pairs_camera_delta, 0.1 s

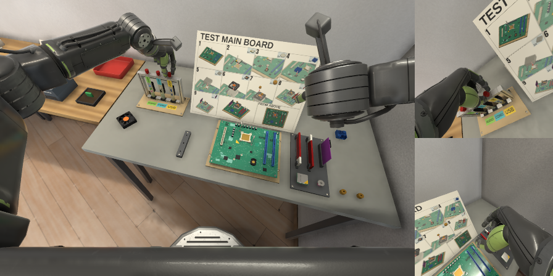R 245 -98 439, -9 -1 100, 97 -22 9, 19, tips 15 23 125, 15 70 125, 6 44 74, -10 40 66, -21 39 60. L -144 -243 680, 0 55 83, -25 81 -54, 0, tips 5 -39 124, 25 -57 125, 7 -45 70, -10 -42 61, -22 -41 56. Base. Head 0 56. Camera 584, 0 -56 -83

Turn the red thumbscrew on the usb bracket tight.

R: position x=+0 y=+0 z=+0 thumb thumb_x=+0 thumb_y=+0 thumb_z=+0 index index_x=-1 index_y=-1 index_z=+0 middle middle_x=+0 middle_y=+0 middle_z=-1 ring ring_x=+0 ring_y=+0 ring_z=+0 little little_x=+0 little_y=+0 little_z=-1 | L: position x=+0 y=+0 z=+0 grip=+1 thumb thumb_x=+0 thumb_y=+4 thumb_z=+0 index index_x=+0 index_y=-4 index_z=+0 middle middle_x=+0 middle_y=+0 middle_z=-1 little little_x=+0 little_y=+0 little_z=+0 | base forward=+0 left=+0 turn_left=+0.0
